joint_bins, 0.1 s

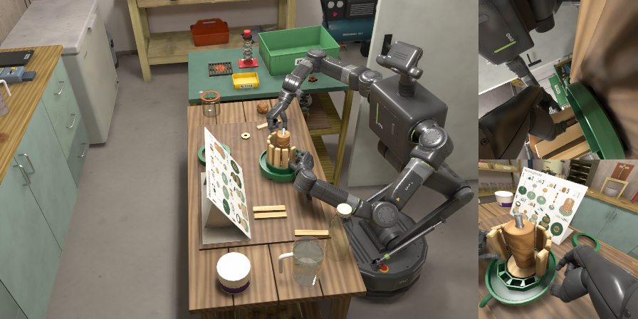R joints 89 73 -75 120 78 -54 56, 486 -223 127, -2 42 -91, 100 6 1, 16, tips 15 25 125, 16 70 126, 6 43 74, -10 40 66, -21 39 60. L joints 61 21 -45 83 119 -78 -145, 490 -51 106, 27 -91 -33, 96 28 1, 9, tips 15 -30 124, 15 -64 125, 6 -45 62, -10 -42 56, -22 -42 51. Torso joints 195. Base. Camera 1087 1158 1286, -22 -72 -66, -95 32 -4

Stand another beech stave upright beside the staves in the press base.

128 128 128 128 128 128 128 43 128 128 128 128 128 128 128 128 128 128 128 128 128 128 128 128 128 128 128 128 128 128 0 128 134 130 127 124 130 128 128 128 128 128 128 128 128 128 128 128 128 128
